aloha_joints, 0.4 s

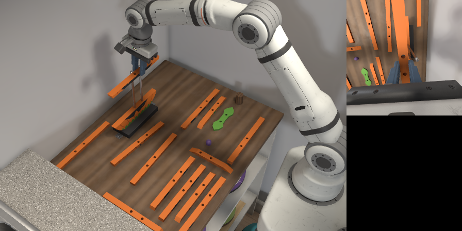R joints 5 37 75 0 63 92, 706 -53 273, 9 -1 -100, 99 -11 9, 19. Torso joints 506. Base. Camera 106 820 1168, 32 -60 -73, -88 -48 0
[0.082, 0.638, 1.304, 0.002, 1.106, 1.601, 0.17, 0.506, 0.000, 0.000, 0.000]

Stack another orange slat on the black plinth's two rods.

[0.117, 0.728, 1.137, 0.001, 1.175, 1.564, 0.08, 0.506, 0.000, 0.000, 0.000]
